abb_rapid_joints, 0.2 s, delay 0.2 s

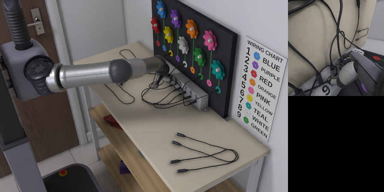R joints 102 38 54 79 -76 -28 -74, 638 -150 37, 62 -29 -73, 0 93 -37, 13, tips 14 21 90, 14 57 91, 6 36 62, -8 34 56. Torso joints 724. Base. Camera -91 -1270 1013, 36 70 -62, 87 -49 -6
MoveAbsJ [102.1,38.0,53.7,79.5,-75.8,-27.8,-73.9], vmax, fine, tool0;
g_MoveTo 12.9;
Set_thumb [14.2,21.3,90.3];
Set_index [14.2,57.2,91.5];
Set_middle [5.6,36.3,62.5];
Set_ring [-8.3,34.2,55.5];
Set_torso [724.0];
Set_base [0.0,0.0,0.0];

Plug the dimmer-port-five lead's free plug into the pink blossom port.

MoveAbsJ [114.4,45.9,47.0,99.4,-89.3,-28.3,-56.2], vmax, fine, tool0;
g_MoveTo 13.0;
Set_thumb [14.4,20.3,91.1];
Set_index [13.8,57.1,91.5];
Set_middle [5.6,36.9,62.0];
Set_ring [-8.3,34.2,55.6];
